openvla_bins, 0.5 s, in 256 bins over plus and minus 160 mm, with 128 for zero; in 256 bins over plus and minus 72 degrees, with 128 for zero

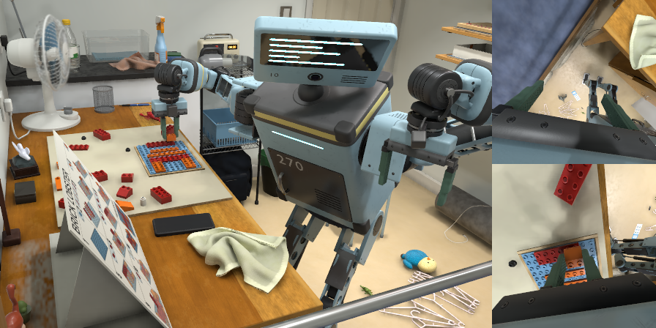R -260 -103 1593, -4 91 42, 92 -13 37, 30. L 328 48 919, -5 91 42, -76 -31 57, 110. Base. Camera 645, 5 -91 -42

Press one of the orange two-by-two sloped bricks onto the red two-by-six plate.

125 134 130 128 128 128 0 128 128 128 128 128 128 255 128 128 128
